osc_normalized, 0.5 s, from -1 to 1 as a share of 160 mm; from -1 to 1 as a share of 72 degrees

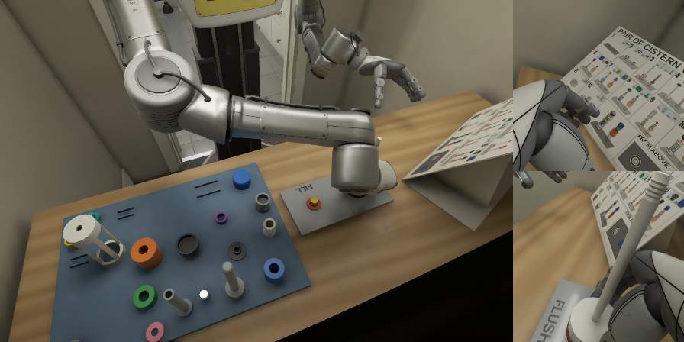R 558 163 41, -33 2 -95, 10 99 -2, 50, tips 13 18 134, 26 84 135, 7 84 135, -11 45 61. L 399 362 133, 89 -6 -46, -7 -100 0, 104, tips 9 10 133, 25 -112 135, 6 -113 135, -11 -113 131. Base. Camera 845 -192 600, -59 18 -79, 33 94 -3

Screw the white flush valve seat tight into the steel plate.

[-0.017, -0.007, -0.007, 0.002, 0.001, -0.498, 0.32, 0.000, 0.000, 0.000, 0.002, -0.006, 0.000, -0.005, -0.008, -0.005, 0.000, 0.000, 0.000, 0.000, 0.002, -0.001, 0.000, 0.000, 0.000, -1.00, 0.000, 0.000, 0.000, 0.000, 0.000, 0.000, 0.000, 0.000, 0.000, 0.000, 0.000, 0.000, 0.000, 0.000, 0.000]
